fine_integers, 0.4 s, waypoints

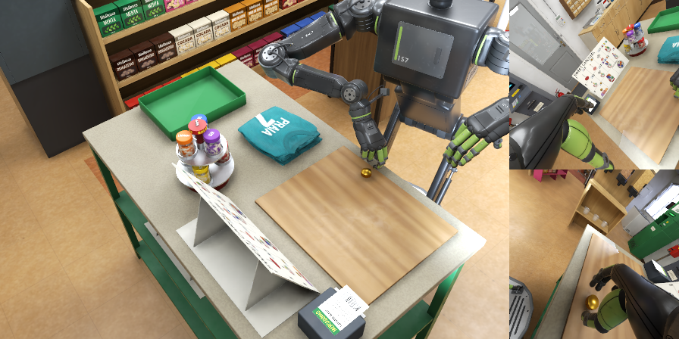R 311 -10 885, 0 1 -100, 45 89 1, 46, tips 15 16 124, 24 77 125, 6 77 126, -10 40 66, -21 39 60. L 466 272 1202, -1 0 -100, -77 64 1, 96, tips 15 12 123, 21 -106 124, 4 -106 125, -13 -107 122, -28 -104 102. Base. Camera 1328 368 1955, -53 -44 -73, -60 80 -6
31082,-1015,88518,7346,30521,138,4591,1528,1635,12390,2369,7724,12519,608,7728,12551,-1007,4044,6637,-2146,3943,5981,46563,27216,120178,13284,-28416,-52,9600,1505,1200,12308,2109,-10566,12423,400,-10619,12530,-1253,-10690,12154,-2813,-10437,10222,0,0,0

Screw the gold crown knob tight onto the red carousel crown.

33627,-991,86939,7343,30522,137,4524,1534,1660,12387,2367,7742,12521,609,7731,12520,-1021,3977,6637,-2143,3939,5907,46590,27166,120186,13455,-28332,-79,9600,1505,1199,12309,2109,-10564,12424,400,-10618,12530,-1253,-10692,12153,-2813,-10436,10223,-8,19,3
